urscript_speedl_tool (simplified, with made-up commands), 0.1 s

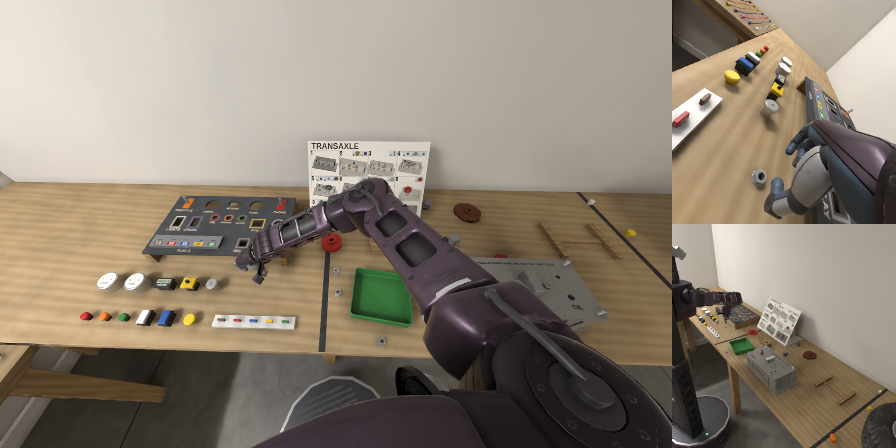R -249 613 322, 0 100 0, -96 0 29, 20, tips 14 17 91, 14 62 91, 5 36 62, -8 33 56, -18 33 50. Base. Head -20 50. Camera 671, 0 77 64, 100 0 0

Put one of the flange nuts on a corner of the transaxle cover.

speedl(in_tool([-0.007, 0.011, 0.029, 0.00, 0.00, -0.35]), a=5)
rq_move(191)
set_thumb([0.000, 0.000, 0.000])
set_index([0.000, 0.000, 0.000])
set_middle([0.000, 0.000, 0.000])
set_ring([0.000, 0.000, 0.000])
set_little([0.000, 0.000, 0.000])
set_base([0.000, 0.000, 0.00])
set_head([0.00, 0.00])
